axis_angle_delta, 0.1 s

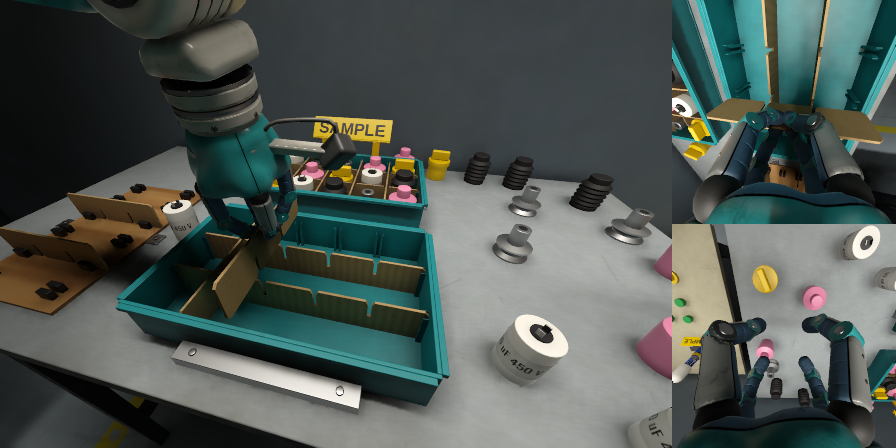R 389 -358 198, -1 0 -100, 67 74 0, 56, tips 0 -34 123, 34 0 123, 0 35 123, -34 0 124. L 356 155 110, 21 2 -98, -67 -72 -16, 0, tips 0 6 123, 7 0 122, 0 -8 123, -8 0 123. Base. Head 14 37. Camera 160 22 282, 78 20 -60, 25 -97 0

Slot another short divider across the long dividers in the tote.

right position: 0.0 0.0 0.0; gripper: 5.6; thumb: 0.0 0.0 0.0; index: 0.0 0.0 0.1; middle: 0.0 0.0 0.0; ring: 0.0 0.0 0.0
left position: 0.0 0.0 -0.4; gripper: 0.0; thumb: 0.0 -2.2 -1.5; index: -2.8 0.0 -2.3; middle: 0.0 3.1 -2.5; ring: 2.9 0.1 -2.3
base: 0.0 0.0 0.0
